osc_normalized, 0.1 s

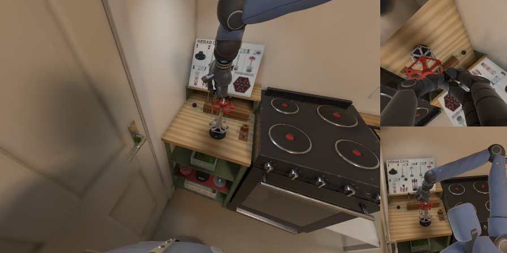R 743 -27 284, 43 2 -90, 74 56 37, 0, tips 0 -10 175, 15 15 178, -15 -1 173. Base. Camera 137 8 655, 69 10 -71, 15 -99 0

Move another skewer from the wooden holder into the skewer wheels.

[-0.001, 0.002, -0.030, 0.000, 0.000, 0.000, 1.00, 0.000, 0.000, 0.000, 0.000, 0.000, 0.000, 0.000, 0.000, 0.000, 0.000, 0.000, 0.000]
